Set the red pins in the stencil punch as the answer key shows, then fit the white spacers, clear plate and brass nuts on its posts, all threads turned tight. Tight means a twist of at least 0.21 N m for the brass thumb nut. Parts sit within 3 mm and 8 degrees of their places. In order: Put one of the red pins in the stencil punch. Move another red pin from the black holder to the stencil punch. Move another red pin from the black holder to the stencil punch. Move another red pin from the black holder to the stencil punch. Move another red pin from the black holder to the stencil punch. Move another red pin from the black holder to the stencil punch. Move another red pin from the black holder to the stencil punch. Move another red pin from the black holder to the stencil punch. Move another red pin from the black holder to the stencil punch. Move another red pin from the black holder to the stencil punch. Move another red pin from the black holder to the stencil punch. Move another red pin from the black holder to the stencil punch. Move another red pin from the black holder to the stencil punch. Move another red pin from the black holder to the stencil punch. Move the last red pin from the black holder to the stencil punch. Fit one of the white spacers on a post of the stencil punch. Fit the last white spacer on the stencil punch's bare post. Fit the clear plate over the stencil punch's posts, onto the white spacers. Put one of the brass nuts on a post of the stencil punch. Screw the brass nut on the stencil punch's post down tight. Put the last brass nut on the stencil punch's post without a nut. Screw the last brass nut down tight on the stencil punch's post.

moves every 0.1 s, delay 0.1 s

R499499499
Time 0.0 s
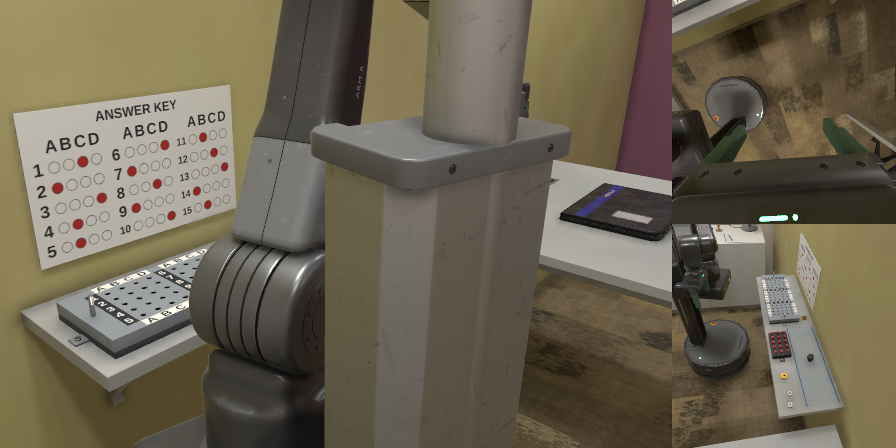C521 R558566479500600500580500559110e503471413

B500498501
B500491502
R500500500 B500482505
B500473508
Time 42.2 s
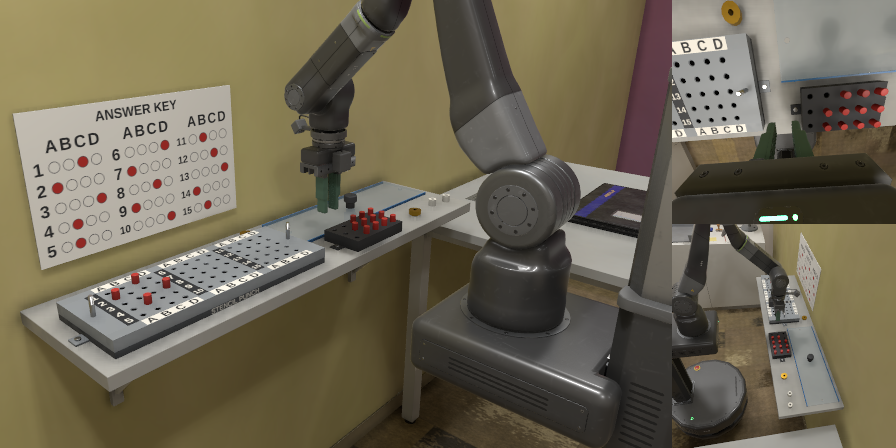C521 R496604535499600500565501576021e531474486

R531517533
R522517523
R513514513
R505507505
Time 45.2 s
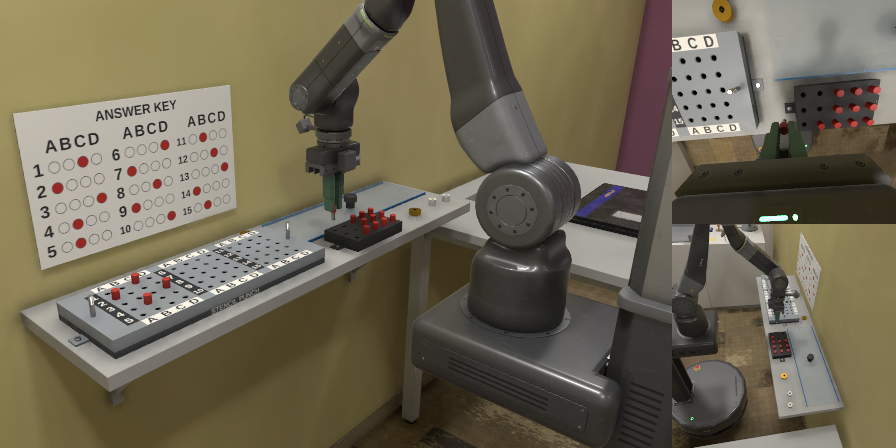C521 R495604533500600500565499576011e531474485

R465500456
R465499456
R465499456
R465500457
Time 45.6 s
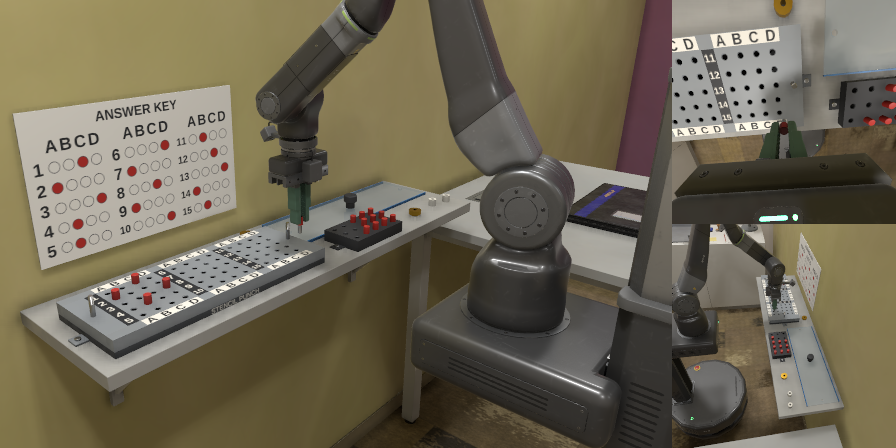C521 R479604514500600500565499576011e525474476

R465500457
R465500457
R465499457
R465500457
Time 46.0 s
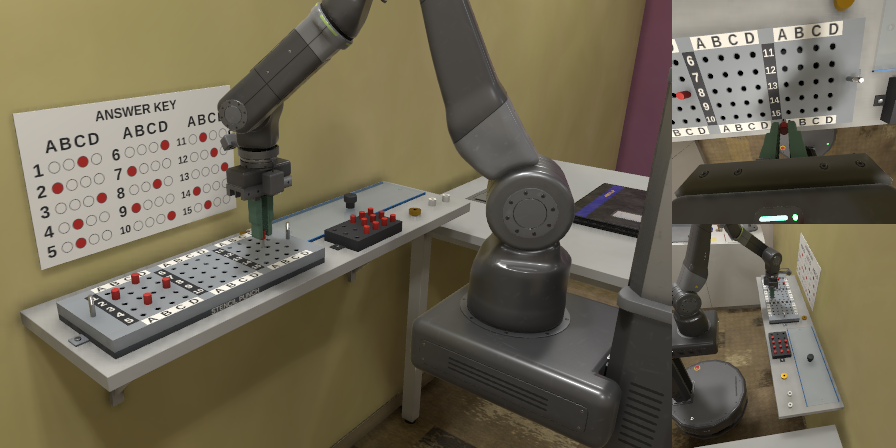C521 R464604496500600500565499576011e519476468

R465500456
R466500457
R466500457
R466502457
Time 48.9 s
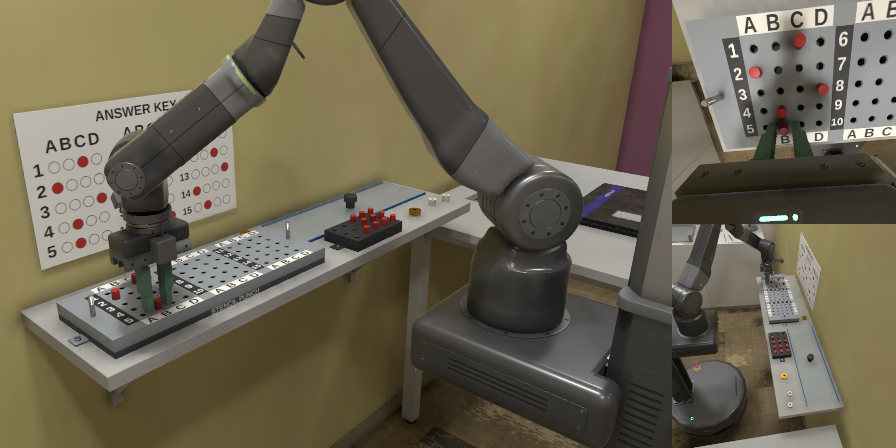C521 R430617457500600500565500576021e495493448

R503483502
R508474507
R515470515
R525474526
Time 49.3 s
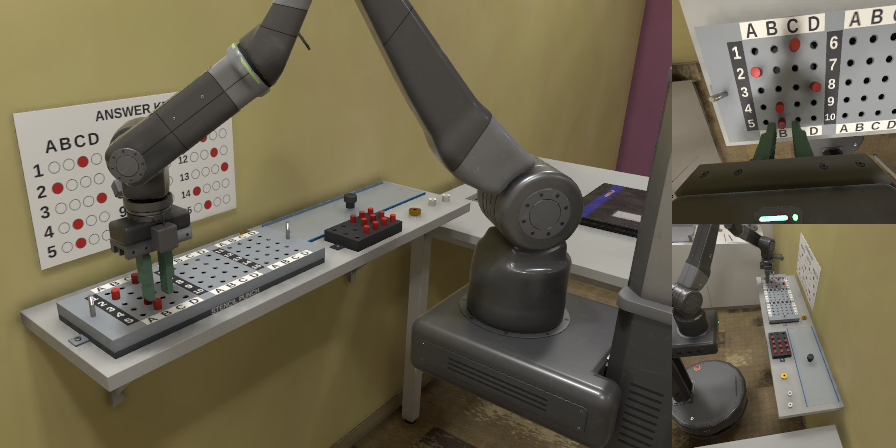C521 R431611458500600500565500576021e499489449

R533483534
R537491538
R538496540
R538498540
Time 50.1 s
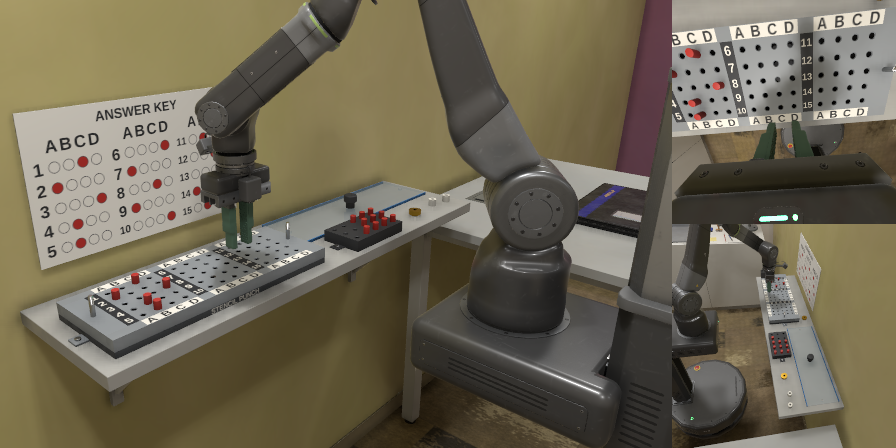C521 R460602487500600500565500576021e518476464

R538499540
R538500540
R538499539
R538499539
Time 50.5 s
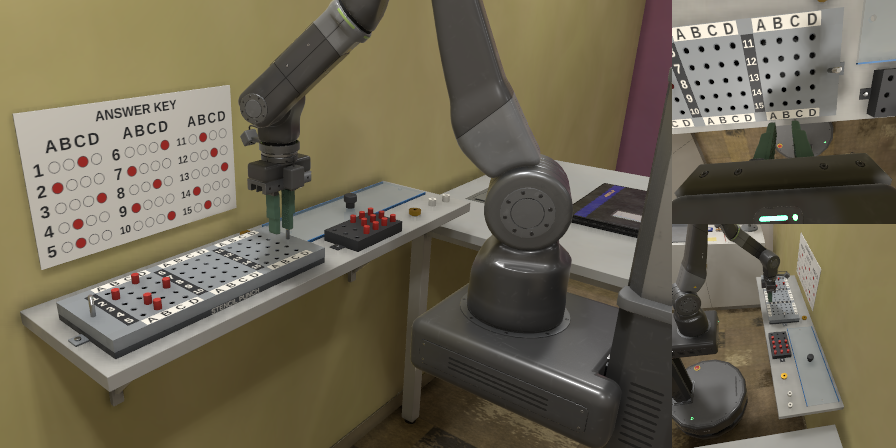C521 R476602504500600500565501576021e526473471

R538500539
R537501540
R537502540
R537505539
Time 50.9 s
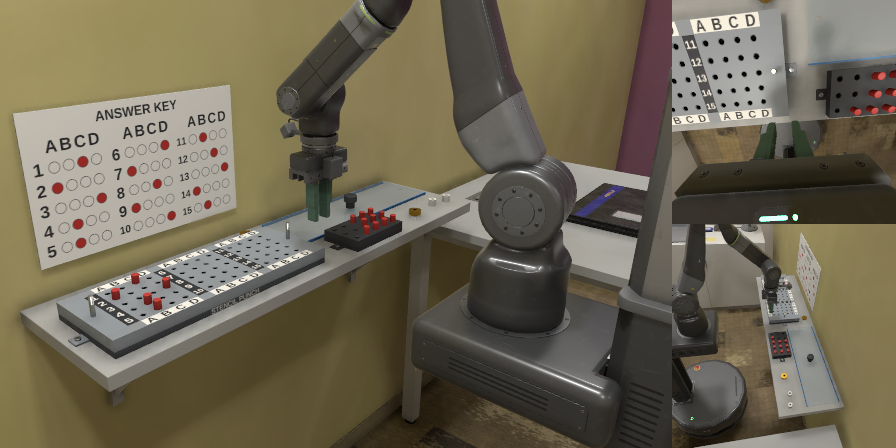C521 R492603521500600499565501576021e532472478

R537508538
R535513537
R531517533
R522517523
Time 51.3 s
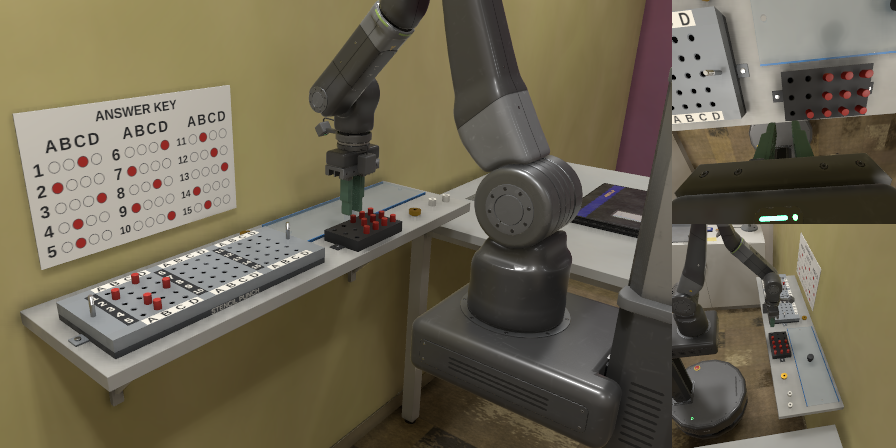C521 R508606537500600499565501576021e536473488

R512514513
R505508506
hold
hold
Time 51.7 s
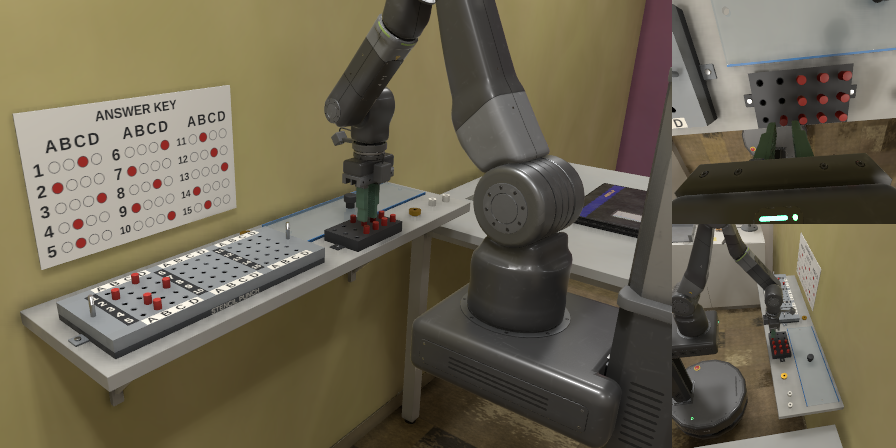C521 R515612544500600500565500576021e535476496

hold
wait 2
R499500498
hold
hold
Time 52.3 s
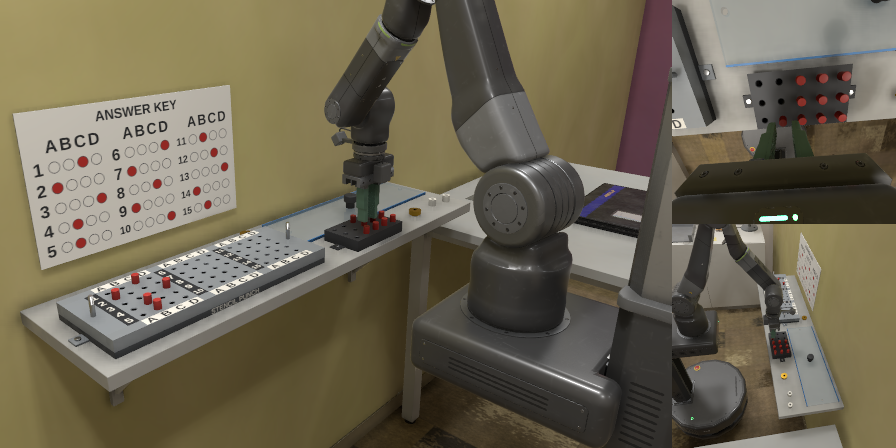C521 R514612544500600500565500576021e534476496

hold
R501507499
R501515499
R501515499
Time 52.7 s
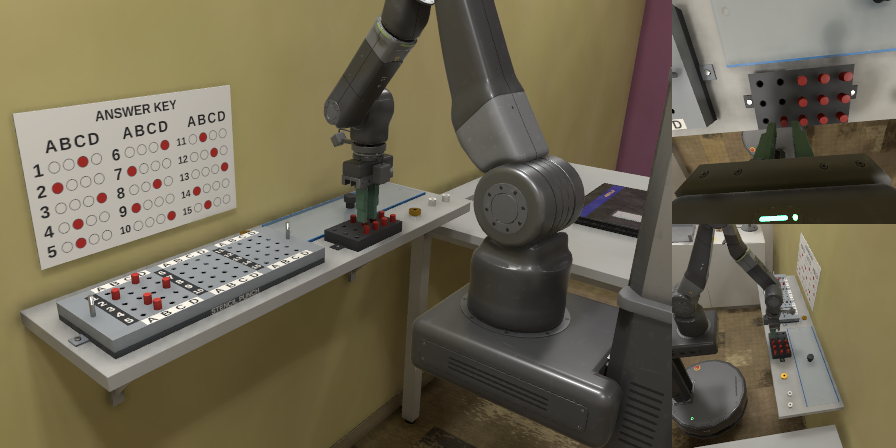C521 R514613543500600500565500576021e534477497

R500511499
hold
R500501499
hold
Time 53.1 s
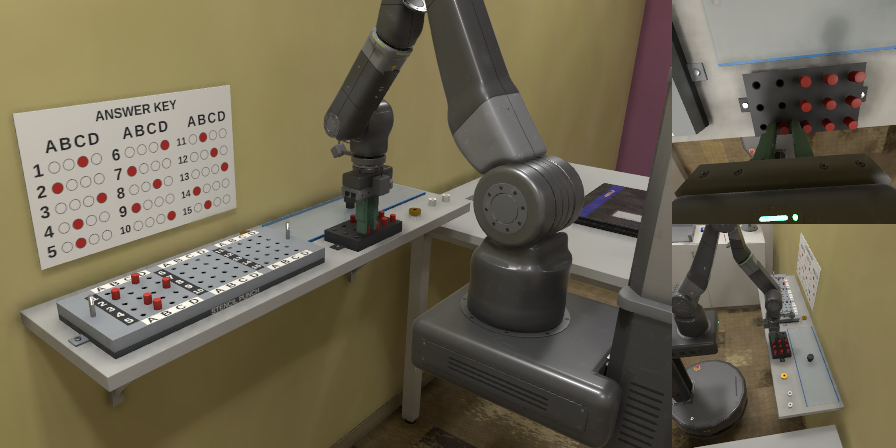C521 R514618543500600500565500576021e531480500

R501500499500500500485
hold
hold
hold
hold
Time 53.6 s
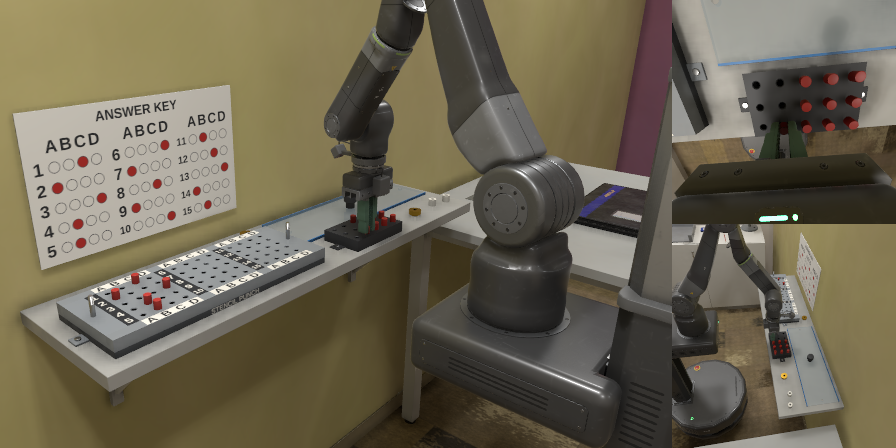C521 R514619543500600500565500576011e531480500

hold
R500495500
R500487500
R500477499
R499467498
R489467493
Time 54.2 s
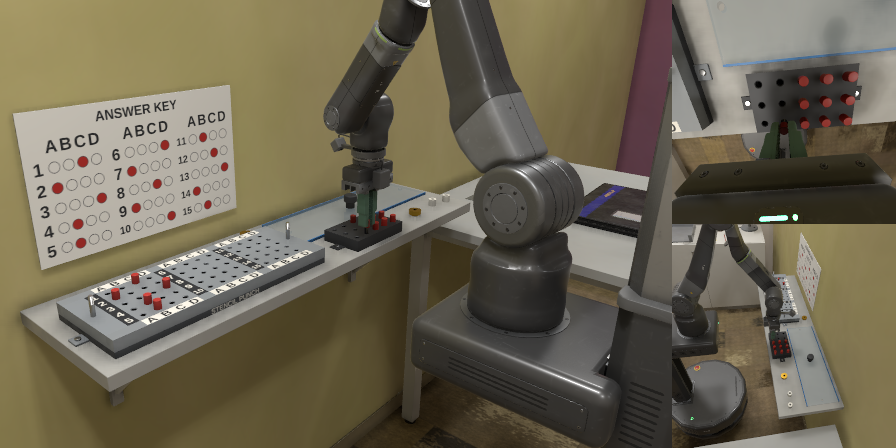C521 R514614543500600500565500576011e533477497

R474475485
R460485479
R453493476
R451497475
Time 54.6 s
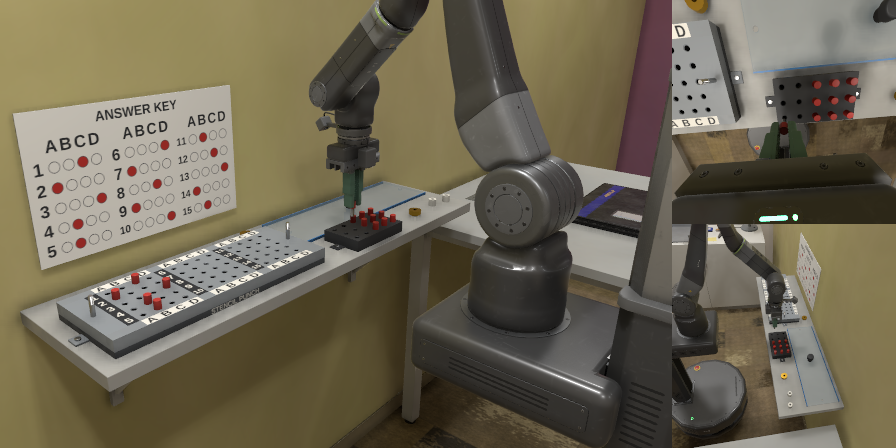C521 R504603538500600500565500576011e535473487

R451499475
R451500475
R451500475
R451500475
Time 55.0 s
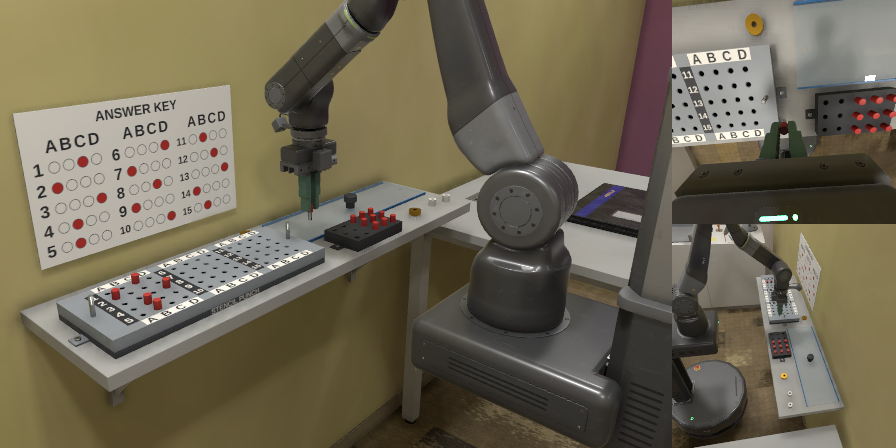C521 R483602528501600500565499576011e526475483

R451500475
R451501475
R452503475
R453506475
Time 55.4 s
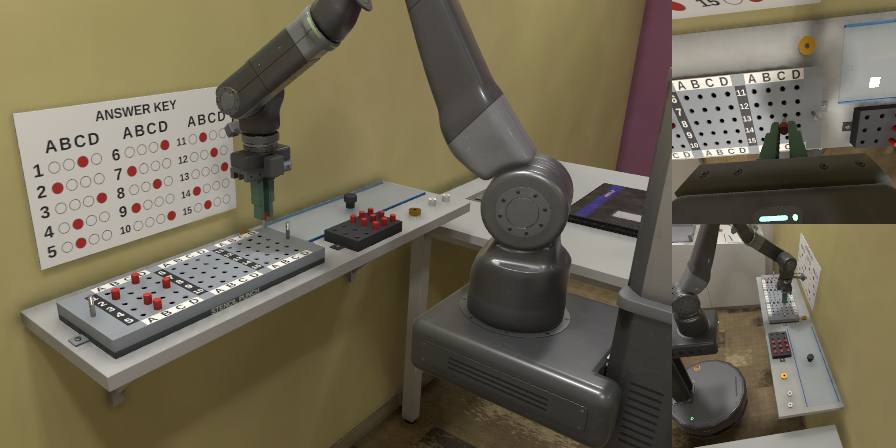C521 R461603518501600500565500576011e515480479

R455511477
R464514481
R477514488
R489509494
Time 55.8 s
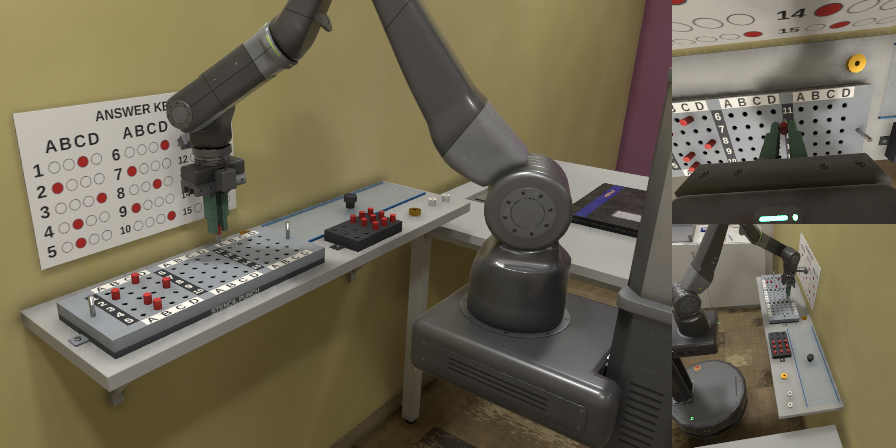C521 R442607509501600500565499576011e503487475

R497504498
hold
hold
hold
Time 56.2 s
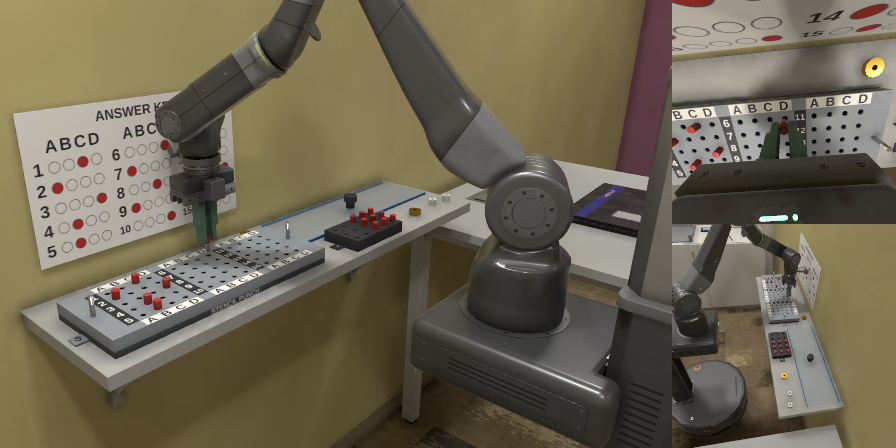C521 R439610508500600500565500576011e500490475

hold
R502499501
R503498501
hold
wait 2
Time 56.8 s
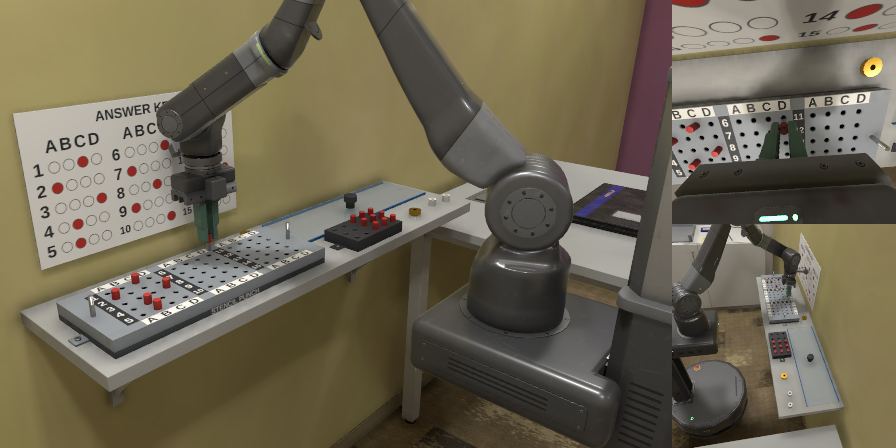C521 R439610508500600500565500576011e500489475

R501506500
R501513500
R501517500
R501515500500500500510
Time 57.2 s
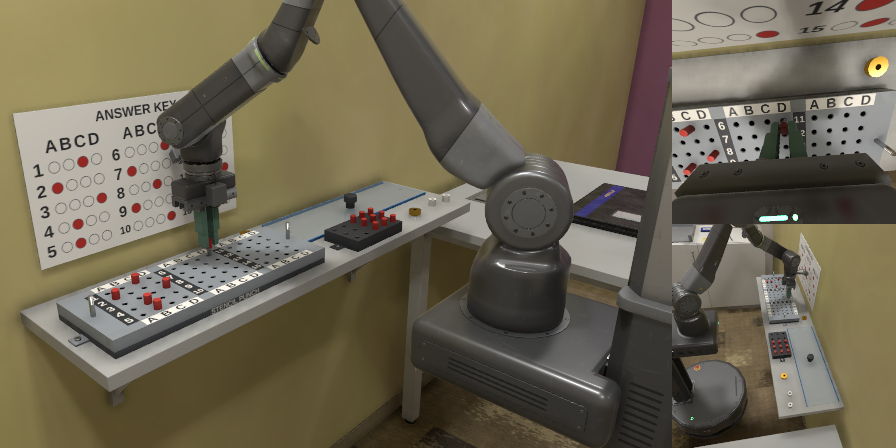C521 R439613508500600500565500576011e499491475

R501509500
hold
hold
R501498500
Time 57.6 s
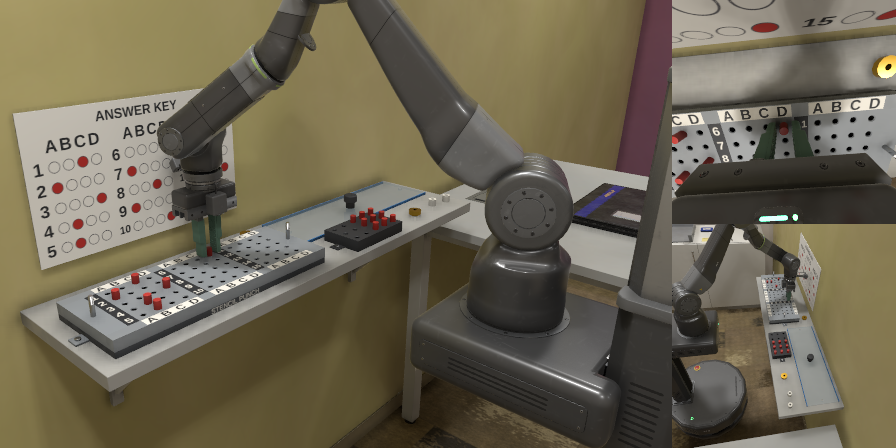C521 R439617508500600500565500576021e497493476

R501492500
R503483501
R509474506
R517470512
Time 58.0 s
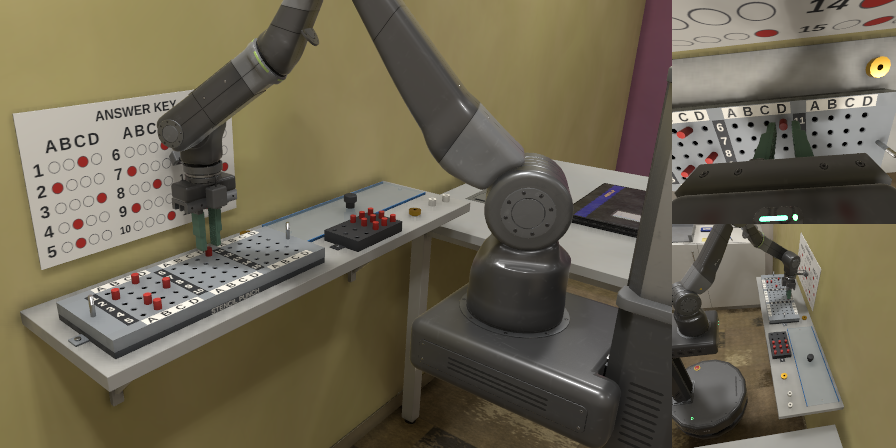C521 R440612508500600500565500576021e498491476

R528475521
R537483529
R542491533
R543495533
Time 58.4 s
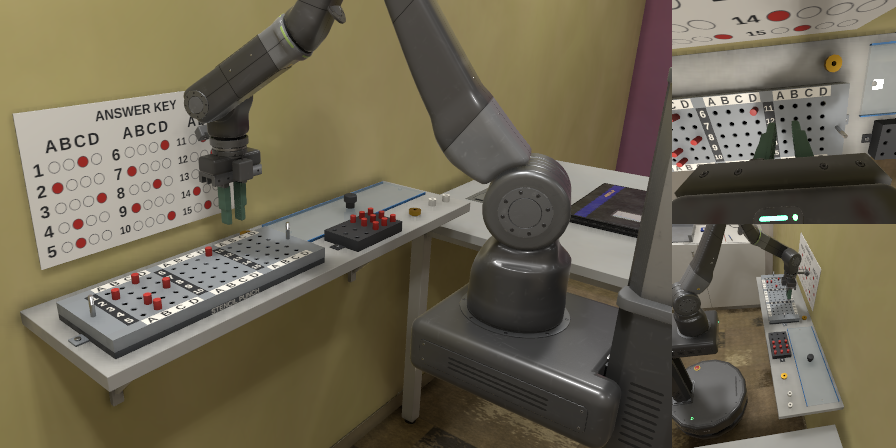C521 R452603518500600500565500576021e509484478

R544498533
R544499533
R543499533
R543499533501500500500
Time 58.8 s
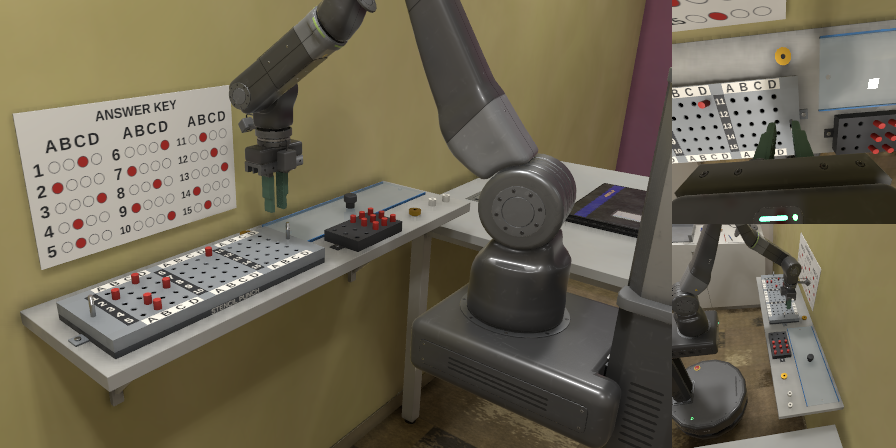C521 R471602532500600500565500576021e518480485

R543501533
R543502532
R543505532
R542507532
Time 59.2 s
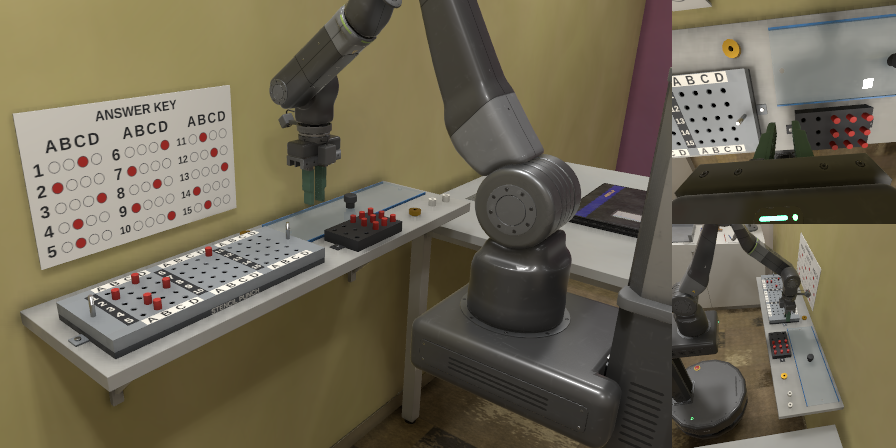C521 R489603545500600500565500576021e526478492

R540513530
R536517527
R525517519
R515513510
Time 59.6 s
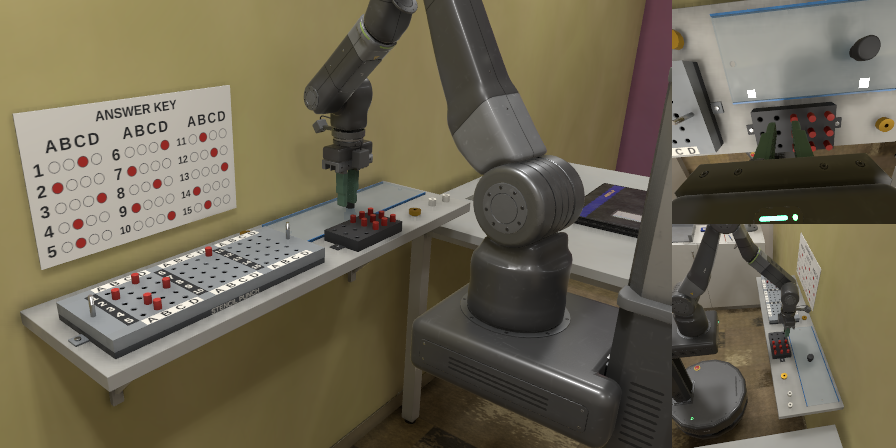C521 R506609558500600500565500576021e530480501

R506507503
R502502500
hold
hold
hold
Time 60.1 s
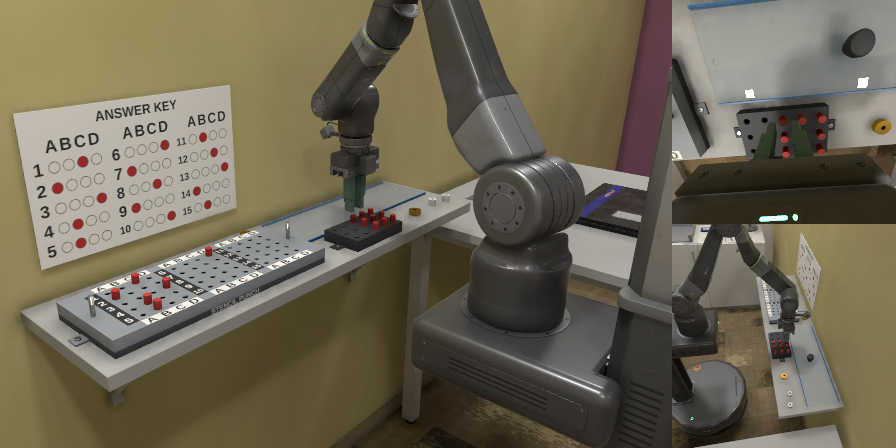C521 R508612560500600500565500576021e531482505

hold
R499499498
hold
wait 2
R501507499
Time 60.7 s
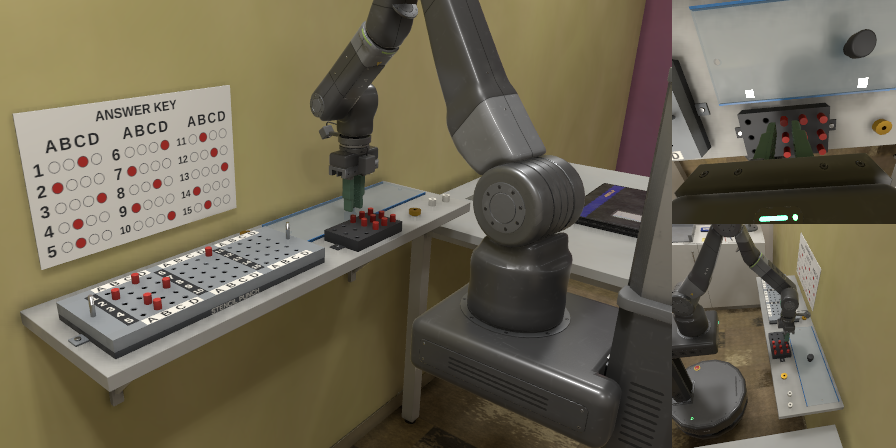C521 R507612559500600500565500576021e530482505

R501514499
R500515499
R500511499
R500506499
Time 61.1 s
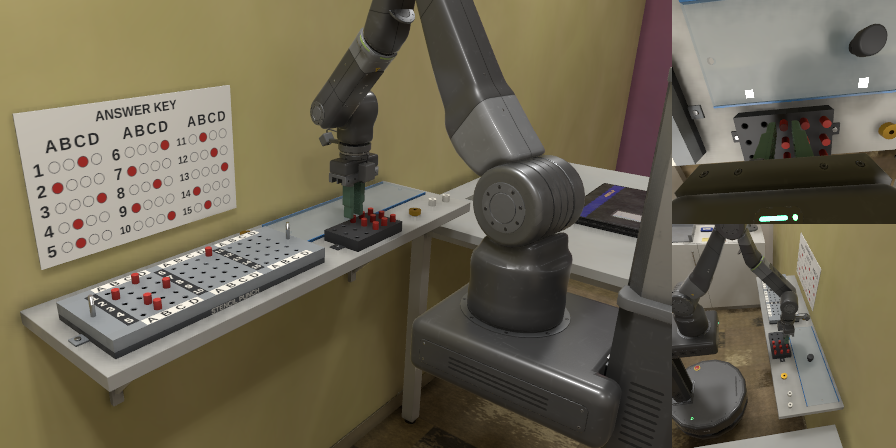C521 R508617559500600500565500576021e528484507

hold
hold
R501499499500500500486
hold
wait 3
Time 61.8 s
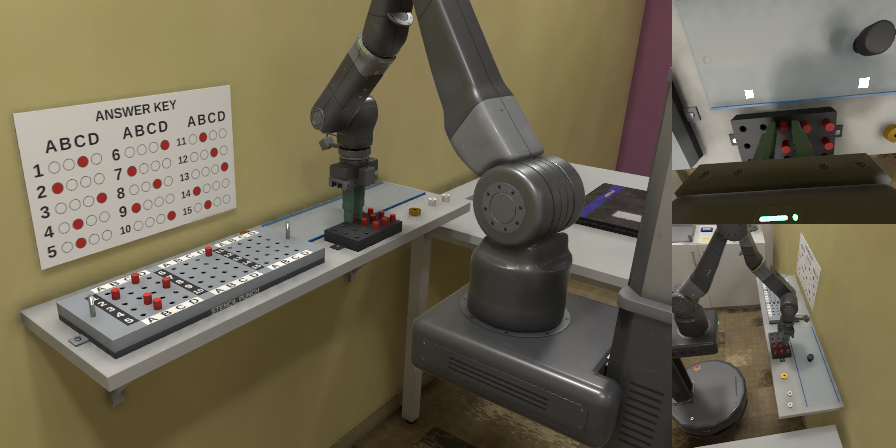C521 R508618559500600500565500576021e528485508

hold
hold
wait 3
R500498499500500500495
R500491499
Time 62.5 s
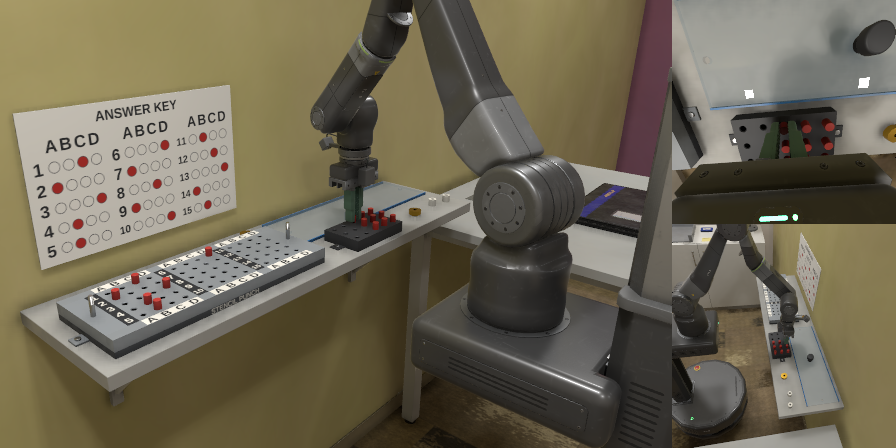C521 R508618559500600500565500576011e528485508

R500482499
R499470498
R496463495
R486465485
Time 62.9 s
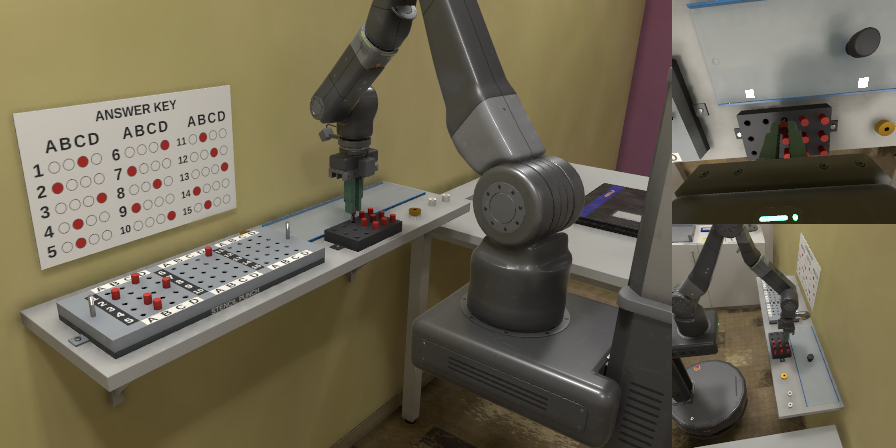C521 R507611559500600500565500576011e531482504

R475473474
R466483466
R463490462
R462496461
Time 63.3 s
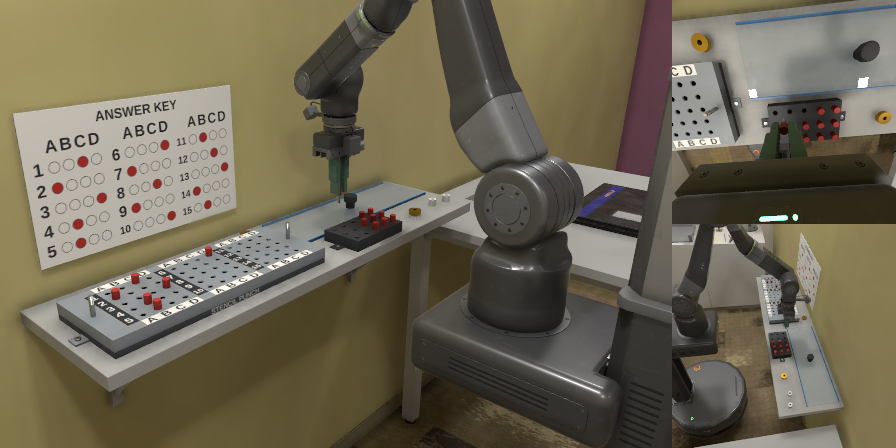C521 R497600550500600501565499576011e532476493

R461498462
R461499462
R462499461
R462500461
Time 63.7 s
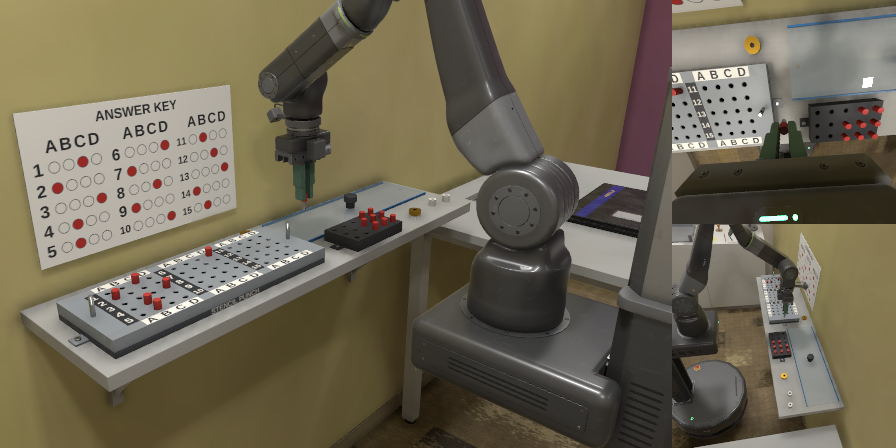C521 R480599534501600501565499576011e526476485

R462500462
R461500462
R462500462
R462501462
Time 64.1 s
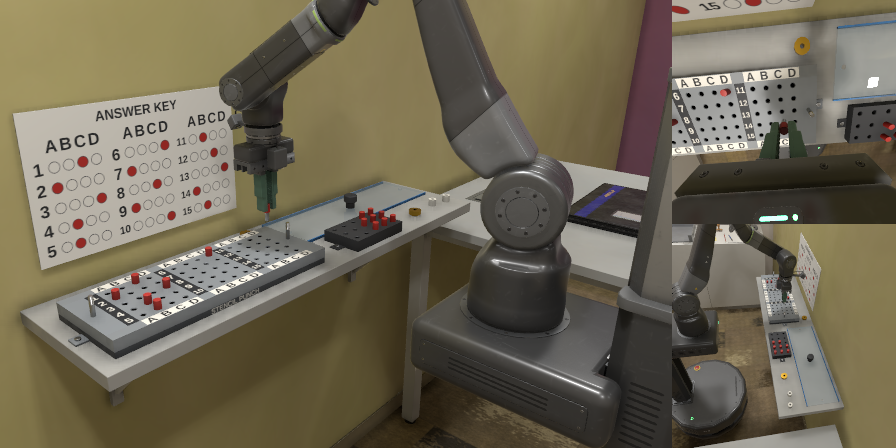C521 R463599518501600501565499576011e518478478

R462503462
R462506462
R463509463
R466514466
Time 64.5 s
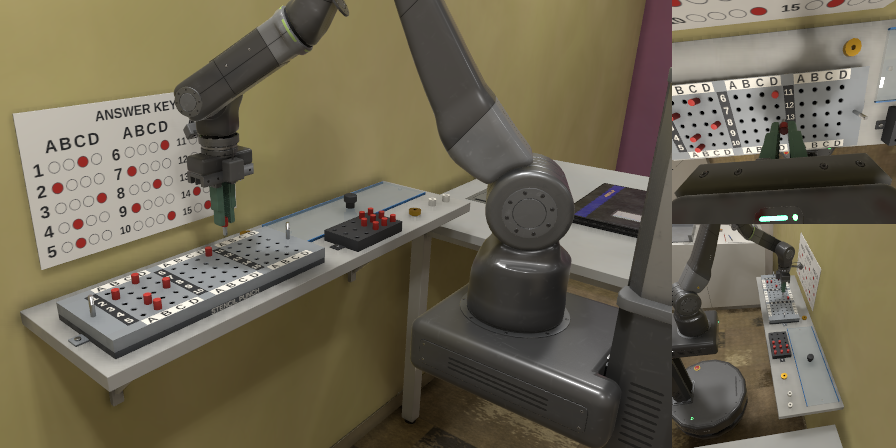C521 R446600502501600501565499576011e509482471

R469518469
R478518478
R488514487
R497507495
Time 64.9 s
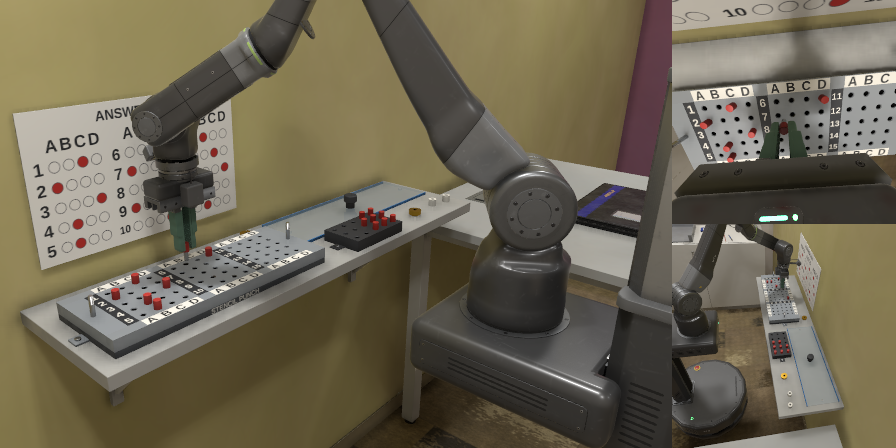C521 R432608490501600501565499576011e499489465

hold
hold
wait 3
R502499501
R502499502
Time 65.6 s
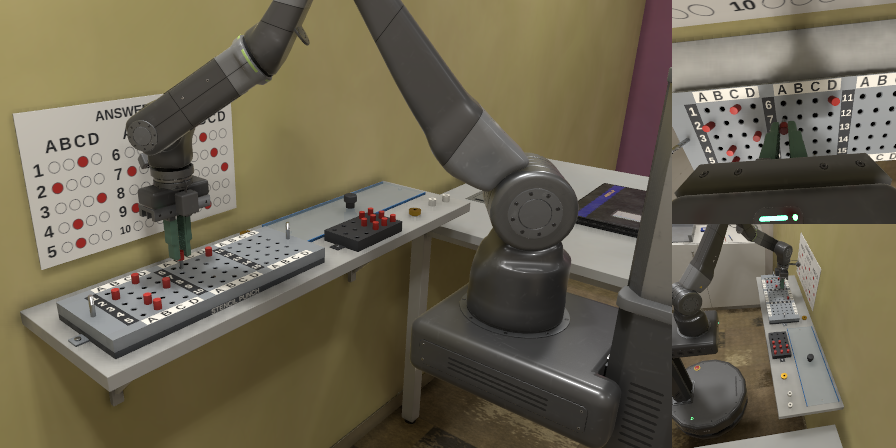C521 R431610489500600500565500576011e497490465

hold
hold
hold
R501506500
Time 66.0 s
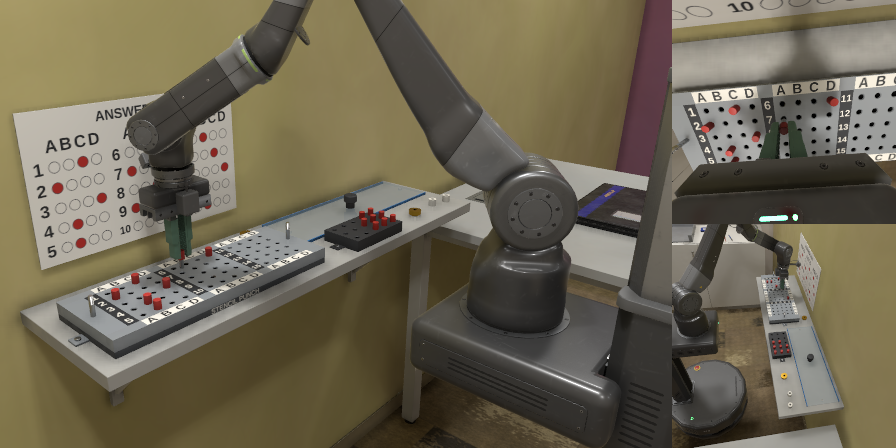C521 R431610489500600500565500576011e497490465

R501513500
R502516500
R502514500500500500510
R502509500
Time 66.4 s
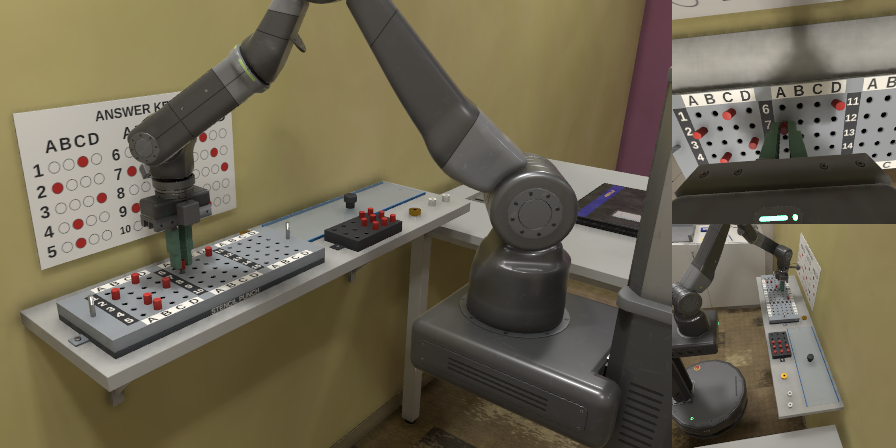C521 R431615489500600500565500576011e495493465

hold
hold
hold
hold
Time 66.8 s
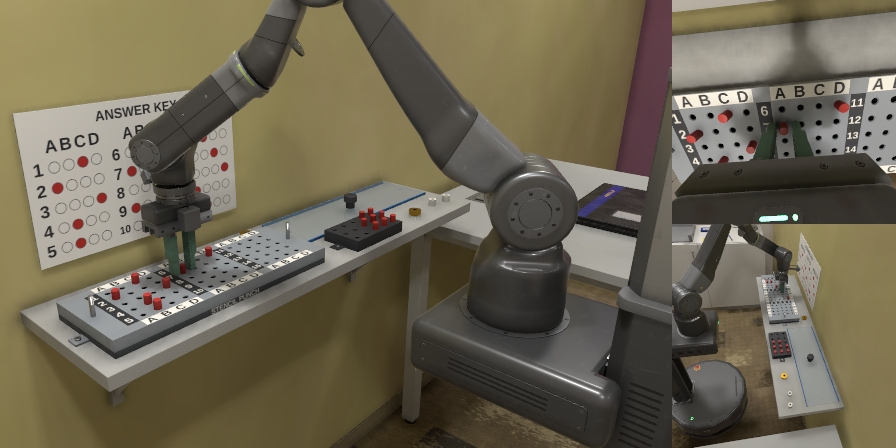C521 R431617489500600500565500576021e494494465

R501497500
R501490500
R502482501
R511475508
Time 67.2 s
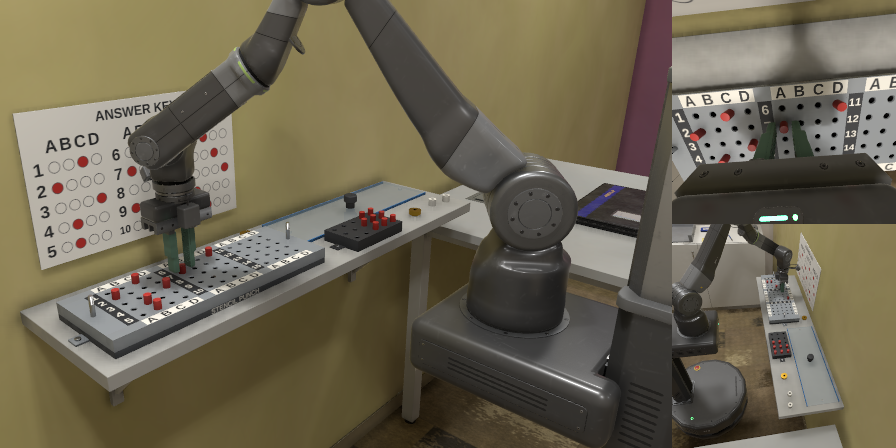C521 R431614489500600500565500576021e494493465

R521473516
R532479526
R540488533
R544494536
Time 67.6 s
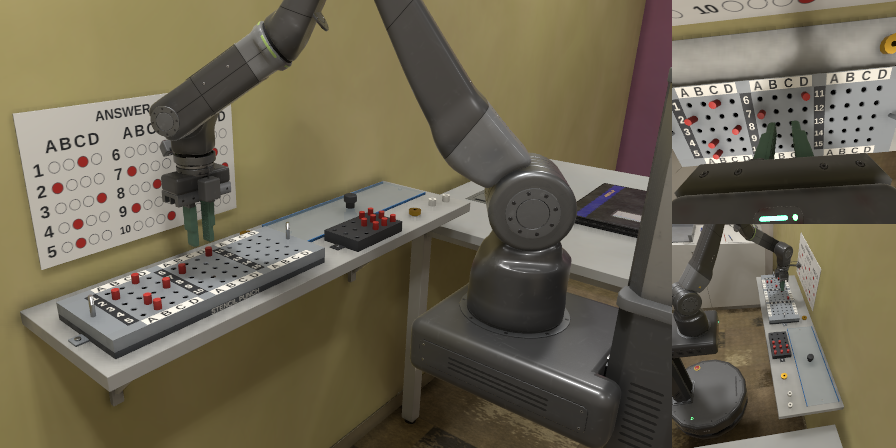C521 R441605497500600500565500576021e503486468

R545497536
R545499536
R545499536
R545499536
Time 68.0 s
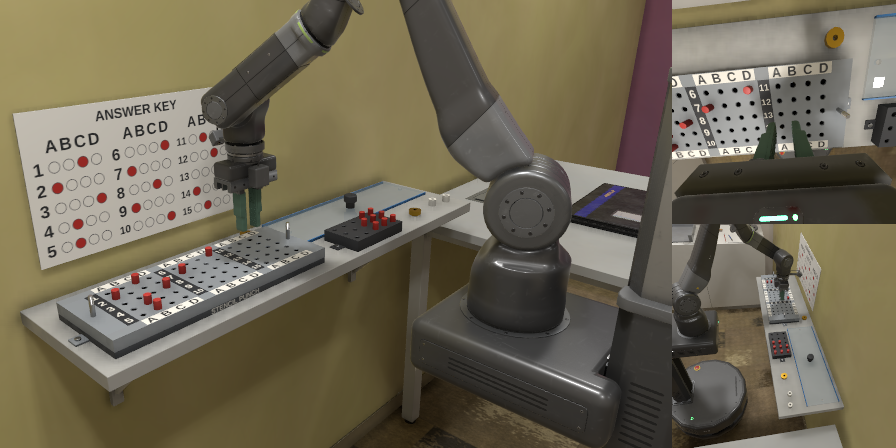C521 R460604512500600500565500576021e513480475

R545499536
R544499536
R544500536
R544500536
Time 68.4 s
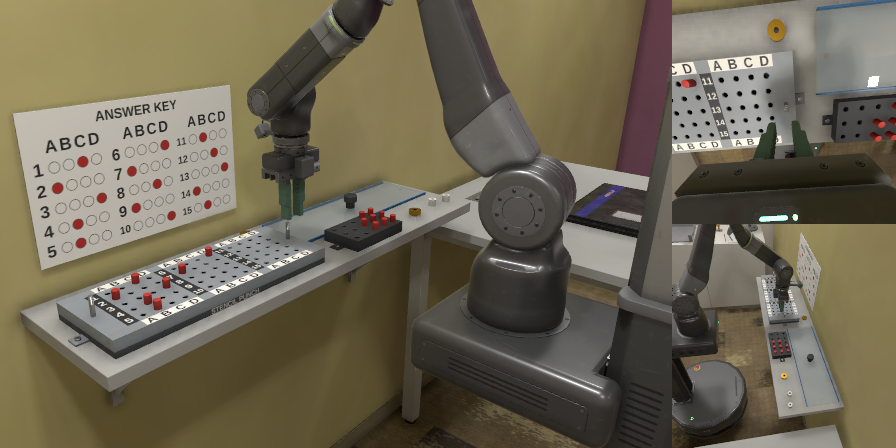C521 R479604527500600500565500576021e522477482

R545500536
R545502536
R544505535
R542509534
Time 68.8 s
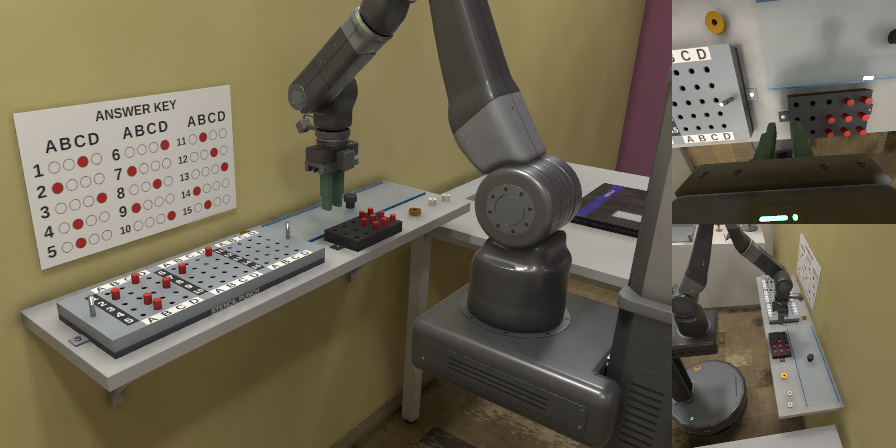C521 R499605542500600500565500576021e530476490

R538513531
R528515523
R516513513
R507508505
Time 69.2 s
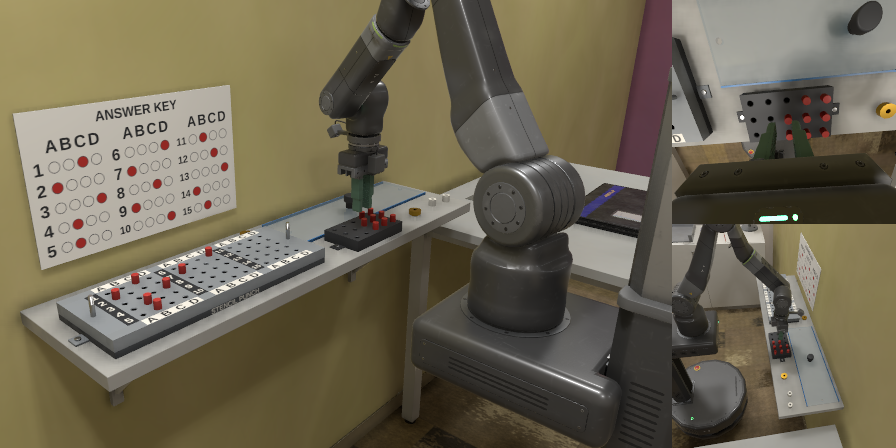C521 R513611554500600500565500576021e534478500

hold
hold
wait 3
R500499498
hold
